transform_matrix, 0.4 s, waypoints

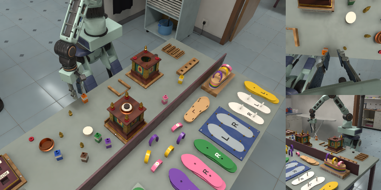R 321 -370 906, 0 1 -100, 33 -94 -1, 32. Base. Camera 1030 -713 1746, -41 52 -75, 73 68 6
matrix: 0.943 0.334 -0.004 0.321 0.334 -0.943 0.011 -0.370 0.000 -0.011 -1.000 0.906; gripper: 0.032
base: 0.000 0.000 0.000

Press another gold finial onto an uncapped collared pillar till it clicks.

matrix: 0.943 0.333 0.002 0.319 0.333 -0.943 0.001 -0.440 0.003 0.000 -1.000 0.865
